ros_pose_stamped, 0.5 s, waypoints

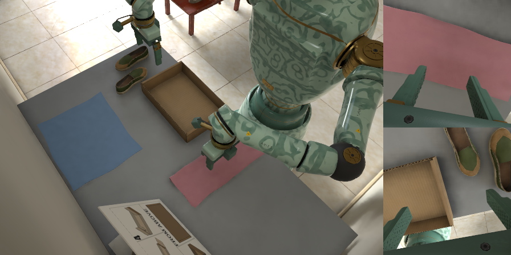R 503 -280 166, -1 2 -100, -1 -100 -2, 110. L 539 151 80, 0 0 -100, -100 -9 0, 60. Base. Camera 862 419 926, -33 -41 -85, -80 60 2
right_pose: {position: {x: 0.5031, y: -0.2802, z: 0.1661}, orientation: {x: -1.000, y: 0.004, z: 0.004, w: 0.008}}
right_gripper: {position: 0.1099}
left_pose: {position: {x: 0.5391, y: 0.1509, z: 0.0795}, orientation: {x: 0.737, y: -0.676, z: 0.001, w: 0.002}}
left_gripper: {position: 0.0604}
base: {forward: 0.0000, left: 0.0000, turn_left: 0.000}

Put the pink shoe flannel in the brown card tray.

right_pose: {position: {x: 0.5032, y: -0.2796, z: 0.1662}, orientation: {x: -1.000, y: 0.004, z: 0.003, w: 0.007}}
left_pose: {position: {x: 0.5335, y: 0.1544, z: 0.0781}, orientation: {x: 0.706, y: -0.708, z: -0.001, w: 0.000}}
base: {forward: 0.0002, left: 0.0001, turn_left: 0.000}
